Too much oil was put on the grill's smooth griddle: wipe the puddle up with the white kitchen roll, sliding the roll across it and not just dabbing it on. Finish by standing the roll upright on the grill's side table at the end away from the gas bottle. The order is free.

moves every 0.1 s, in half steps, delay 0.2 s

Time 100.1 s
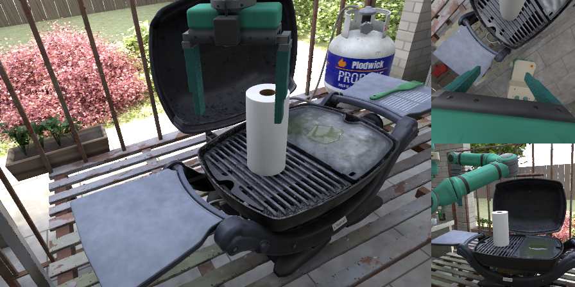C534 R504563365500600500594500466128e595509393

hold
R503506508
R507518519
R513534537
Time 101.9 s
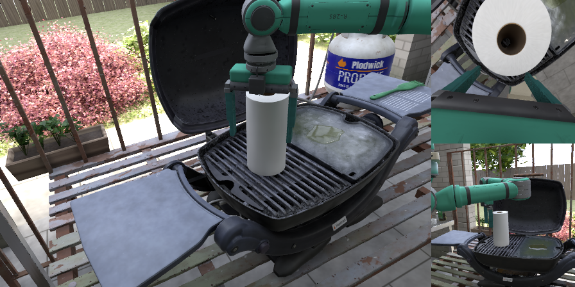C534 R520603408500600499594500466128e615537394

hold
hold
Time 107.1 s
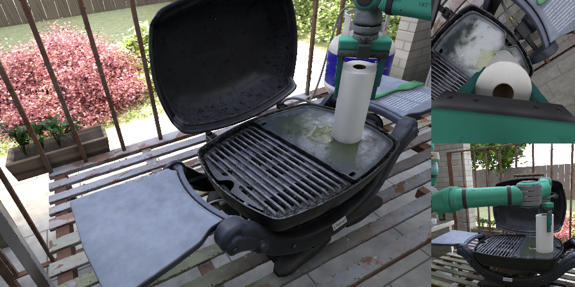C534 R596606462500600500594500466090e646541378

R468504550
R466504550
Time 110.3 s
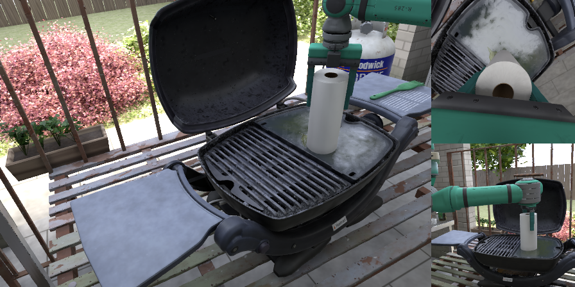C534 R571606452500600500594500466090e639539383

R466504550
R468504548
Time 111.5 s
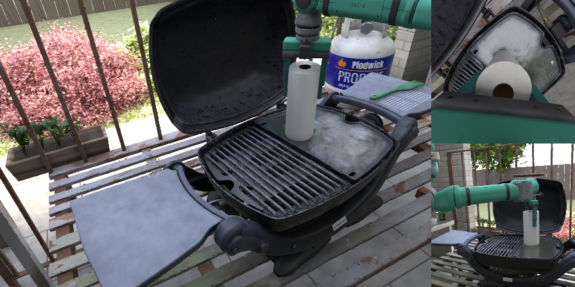C534 R560605469500600500594500466090e619538392

R468428471
R445442454
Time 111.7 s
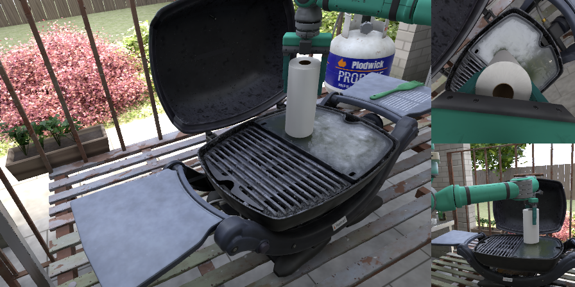C534 R559599467500600500594500466090e619535392

R430468440
R419486432
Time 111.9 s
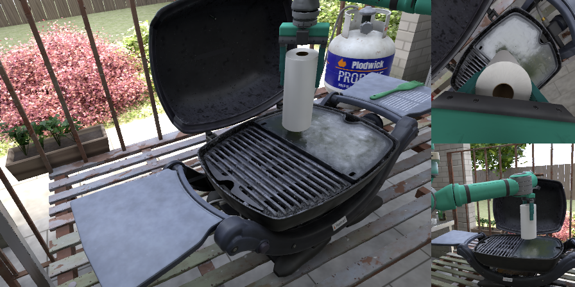C534 R553592463500600500594500466090e619531392

R417494431
R417498431
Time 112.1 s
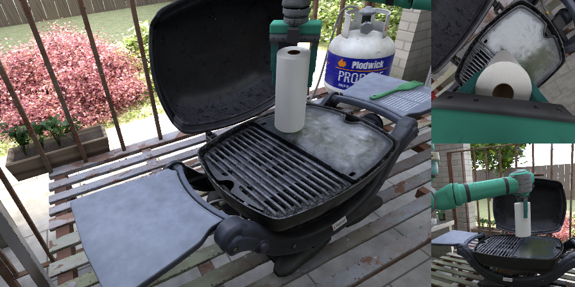C534 R544591455500600500594500466090e617530392

R417498429
R417496429
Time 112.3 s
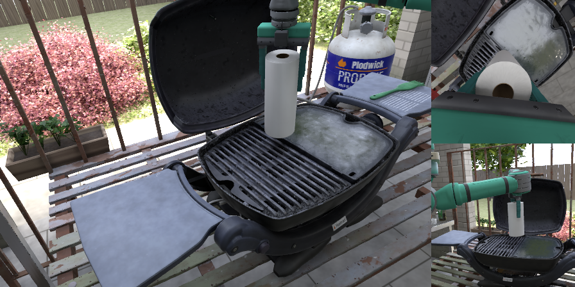C534 R535591448500600500594500466090e615529393

R417496431
R417498431
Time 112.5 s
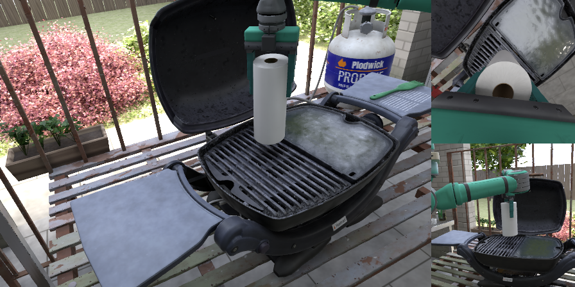C534 R526591440500600500594500466090e611528394

R417498429e451504512
R417498429
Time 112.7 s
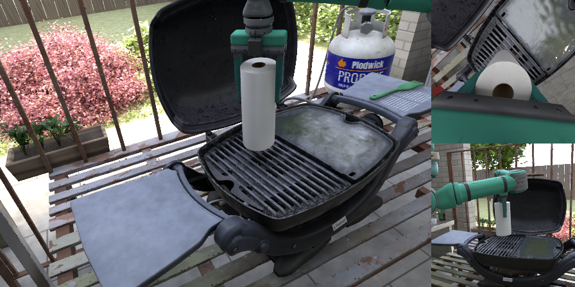C534 R519590435500600500594500466090e609528395

R417498431
R417498431
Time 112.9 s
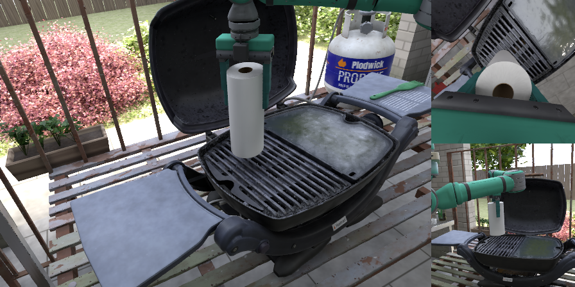C534 R510590427500600500594500466090e603528396

R417498431
R417498429
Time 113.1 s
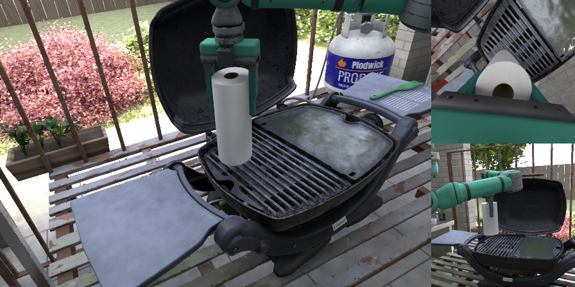C534 R499590417500600500594500466090e593528398

R417498429
R417498431
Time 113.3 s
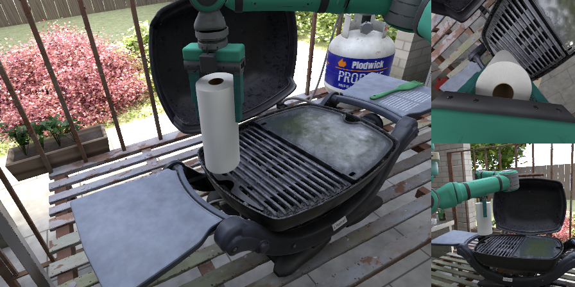C534 R492590412500600500594500466090e590527398

R417496431
R417496431
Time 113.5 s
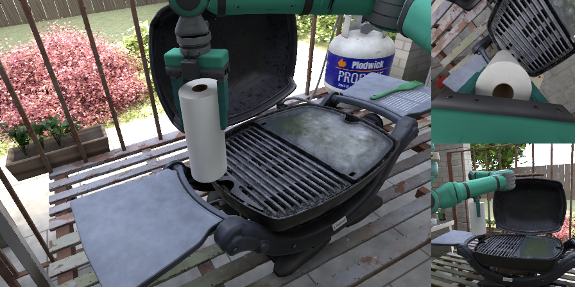C534 R481590402500600500594500466090e577526398

R417496431
R417498431
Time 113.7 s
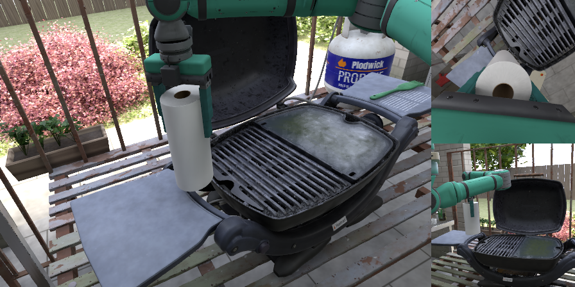C534 R472590395500600500594500466090e568526397

R417498431
R419506432
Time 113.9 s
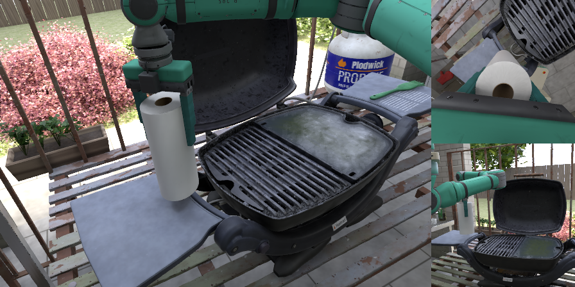C534 R463590387500600500594500466090e559525396

R427516436
R447532454
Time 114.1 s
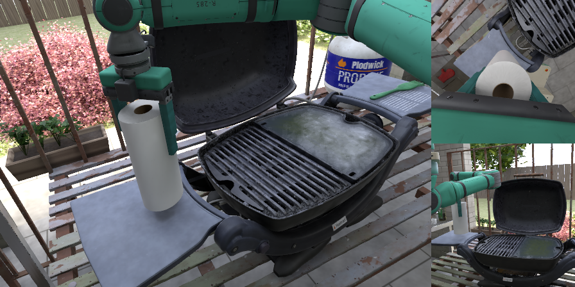C534 R454590380500600500594499466090e549525393

R468544475
R487540491
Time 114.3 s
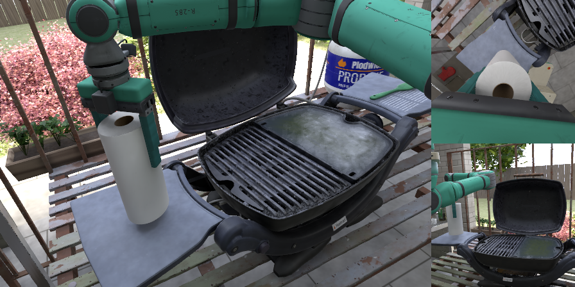C534 R449592375501600500594499466090e545526392

R496526496
R500510500
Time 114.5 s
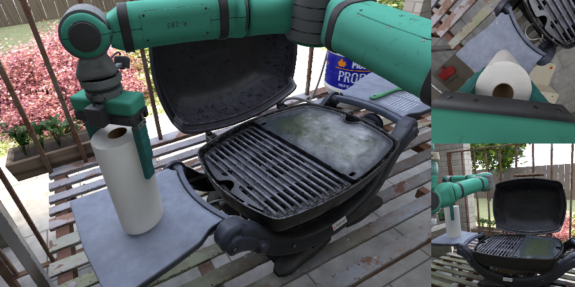C534 R446598373500600500594500466090e541529391

R500506500
hold
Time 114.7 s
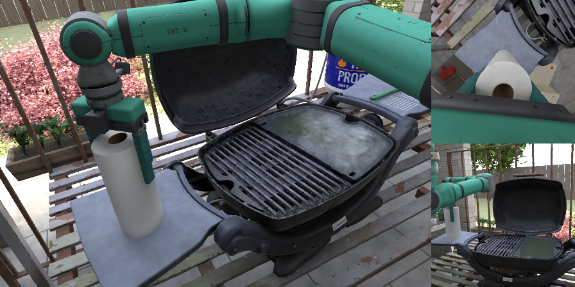C534 R446599373500600500594500466090e541530391

hold
R500498500
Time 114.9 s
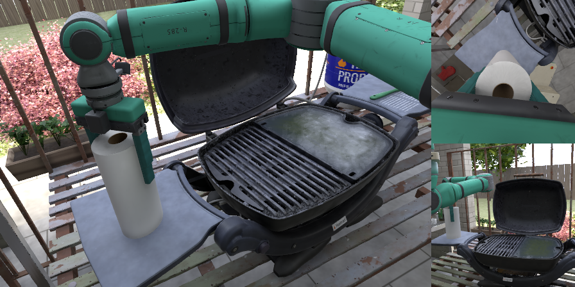C534 R446599373500600500594500466090e541530391

hold
hold
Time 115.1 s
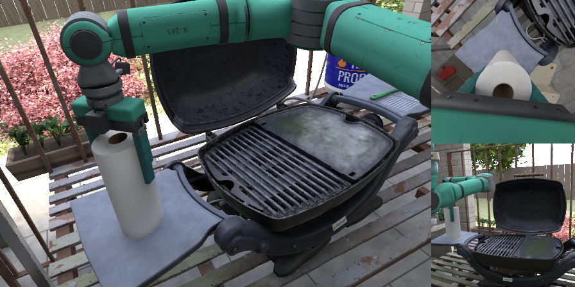C534 R446599373500600500594500466090e541530391

hold
hold
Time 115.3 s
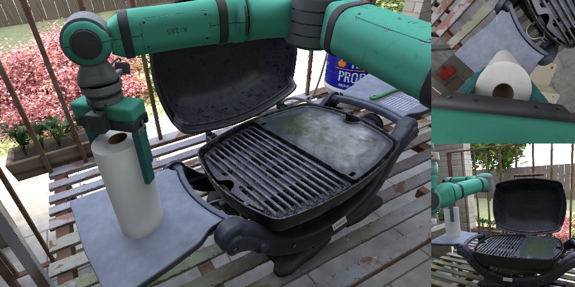C534 R446599373500600500594500466090e541530391

hold
hold
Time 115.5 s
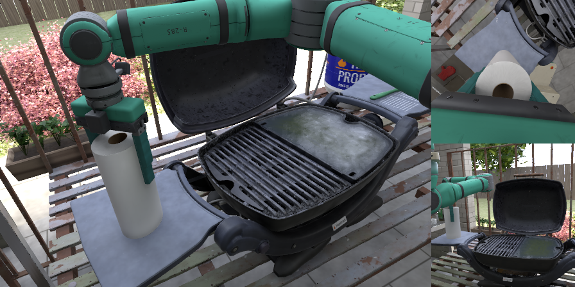C534 R446599373500600500594500466090e541530391

hold
R500500500500500500538
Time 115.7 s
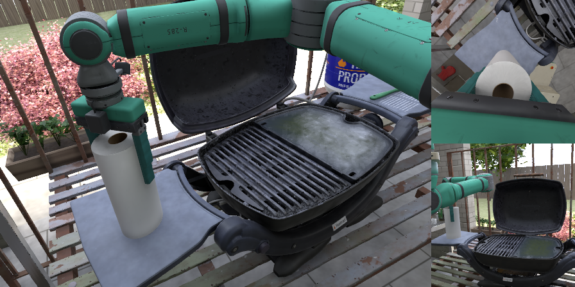C534 R446599373500600500594500466090e541530391

hold
hold
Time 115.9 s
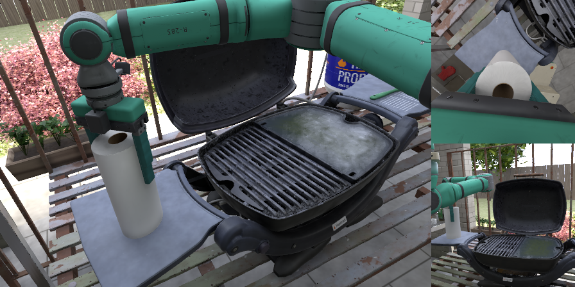C534 R446599373500600500594500466091e541530391

hold
R500496500
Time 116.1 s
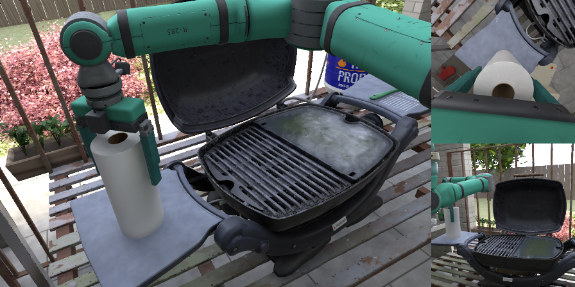C534 R446599373500600500594500466128e541530391

R500488500
R500472500
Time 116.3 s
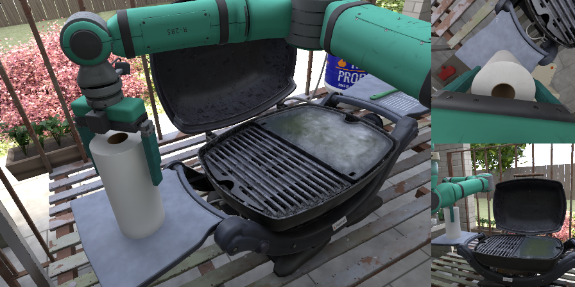C534 R446599373500600500594500466128e541529391

R500448500
R502428500
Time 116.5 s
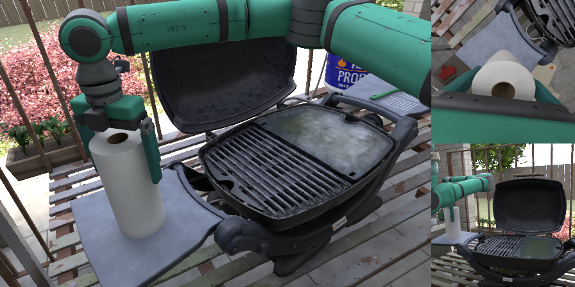C534 R446597373500600500594500466128e541529391

R502414500
R500410500
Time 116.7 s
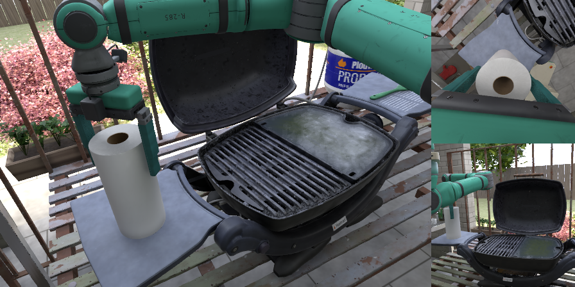C534 R446588373500600500594500466128e541524390

R500414500
R500424500
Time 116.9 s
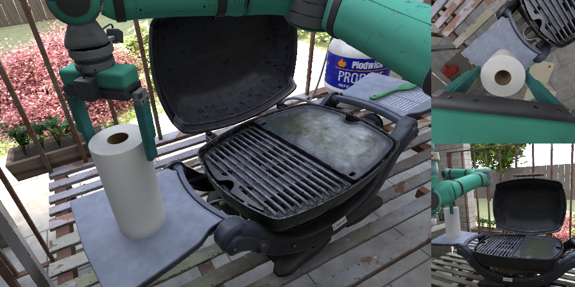C534 R446581373500600500594500466128e541521390

R500442500
R500464500
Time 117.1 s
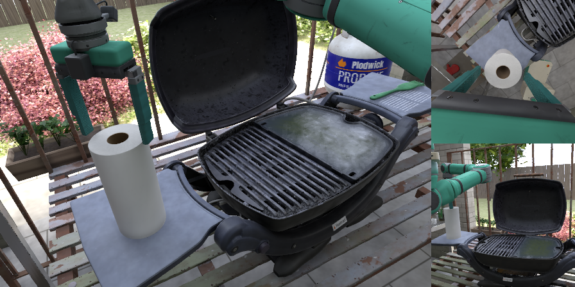C534 R446572373500600500594500466128e541516388

R500484500
hold
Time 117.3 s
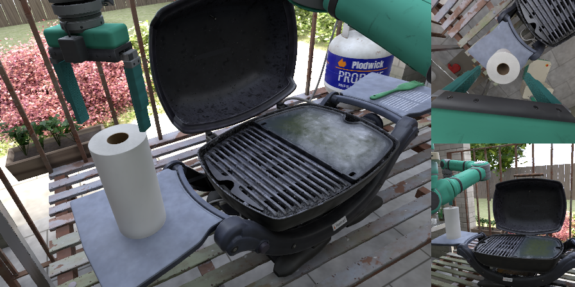C534 R446566373500600500594500466128e541512387

hold
hold
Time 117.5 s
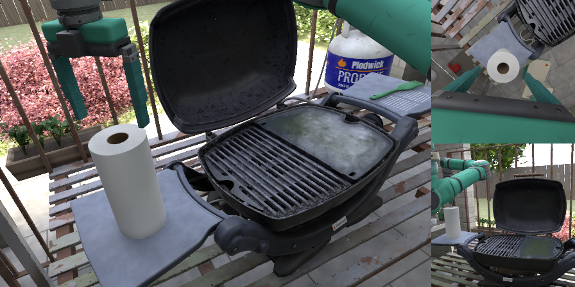C534 R446565373500600500594500466128e540511387

hold
hold
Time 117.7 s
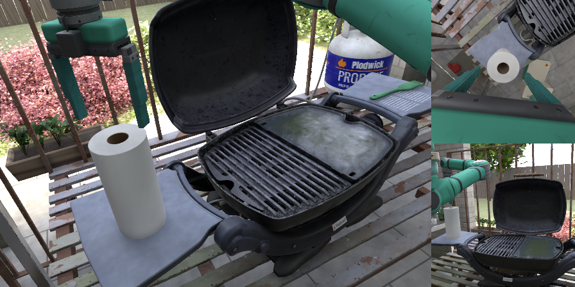C534 R446565373500600500594500466128e540511387

hold
hold
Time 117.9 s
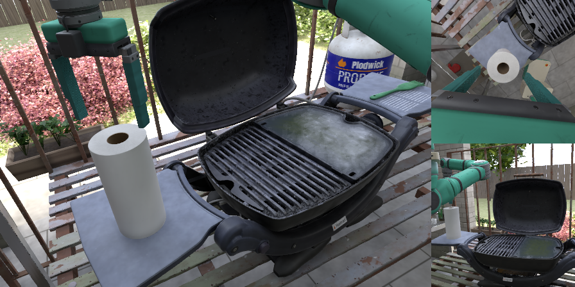C534 R446565373500600500594500466128e540511387

hold
hold
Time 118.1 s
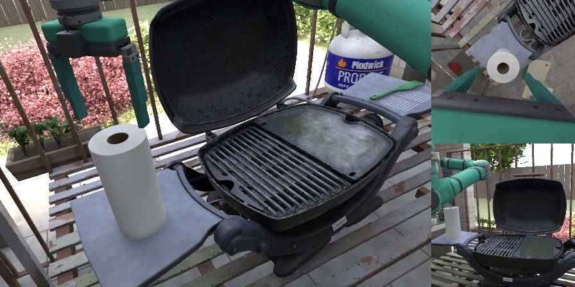C534 R446565373500600500594500466128e540511387

hold
hold
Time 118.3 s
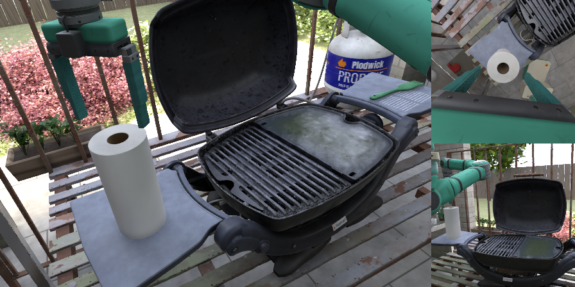C534 R446565373500600500594500466128e540511387

hold
hold
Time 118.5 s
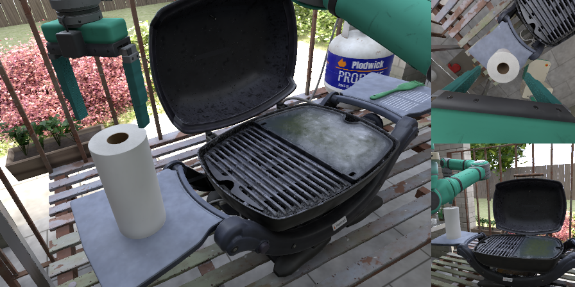C534 R446565373500600500594500466128e540511387

hold
hold
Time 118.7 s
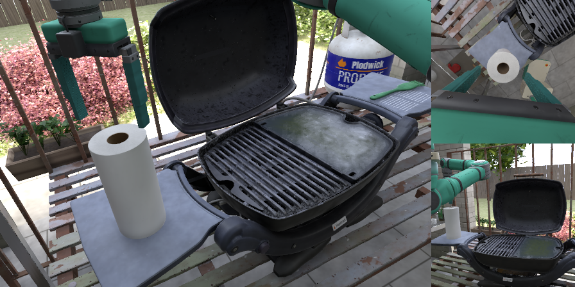C534 R446565373500600500594500466128e540511387

hold
hold
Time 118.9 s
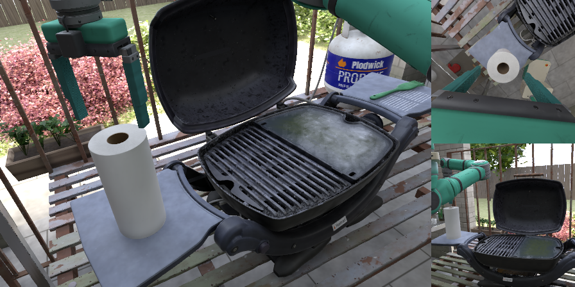C534 R446565373500600500594500466128e540511387

done
